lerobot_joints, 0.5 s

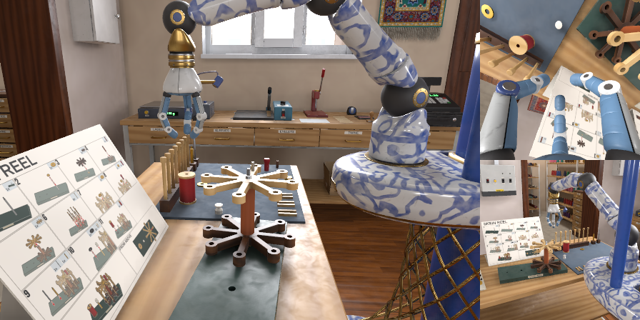R joints -24 41 -19 67 12 73 -86, 610 124 245, 0 -1 -100, -2 100 -1, 35, tips 0 -26 146, 23 13 146, -22 13 147. Torso joints 584. Base. Camera 419 904 405, 7 -96 -28, -100 -7 0
{"j1.pos": -23.6, "j2.pos": 41.3, "j3.pos": -18.9, "j4.pos": 67.2, "j5.pos": 12.2, "j6.pos": 73.4, "j7.pos": -85.7, "grip.pos": 25, "thumb_x.pos": 0.0, "thumb_y.pos": -25.7, "thumb_z.pos": 146.3, "index_x.pos": 22.6, "index_y.pos": 12.8, "index_z.pos": 146.5, "middle_x.pos": -21.8, "middle_y.pos": 12.5, "middle_z.pos": 146.7, "t1.pos": 584.0, "forward.pos": 0.0, "left.pos": 0.0, "turn_left.pos": 0.0}

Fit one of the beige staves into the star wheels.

{"j1.pos": -15.9, "j2.pos": 54.9, "j3.pos": -21.0, "j4.pos": 49.7, "j5.pos": 17.2, "j6.pos": 77.6, "j7.pos": -71.5, "grip.pos": 25, "thumb_x.pos": 0.0, "thumb_y.pos": -26.1, "thumb_z.pos": 147.1, "index_x.pos": 22.9, "index_y.pos": 12.7, "index_z.pos": 146.7, "middle_x.pos": -22.2, "middle_y.pos": 12.7, "middle_z.pos": 146.8, "t1.pos": 584.0, "forward.pos": 0.1, "left.pos": 0.0, "turn_left.pos": 0.0}
